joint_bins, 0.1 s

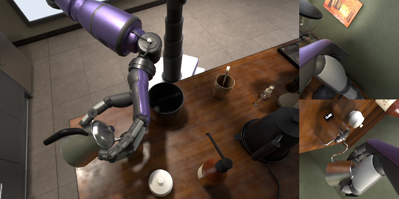R joints 95 -1 -102 81 15 -76 -9, 971 85 233, 86 -52 -1, 47 79 -39, 89, tips 27 28 218, 37 144 219, 8 143 220, -22 137 213, -48 151 191. L joints 10 96 30 144 55 -99 160, 612 604 514, 92 -10 -38, -6 -99 14, 168, tips 26 19 216, 37 -182 218, 7 -183 219, -22 -184 213, -49 -181 180. Torso joints 471. Camera 1045 343 721, -45 -28 -85, -41 91 -8

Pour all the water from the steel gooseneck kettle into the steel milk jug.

128 128 128 128 128 128 128 113 128 128 128 128 128 128 128 128 128 128 128 128 128 128 128 128 128 128 128 128 128 128 255 128 128 128 128 128 128 128 128 128 128 128 128 128 128 128 128
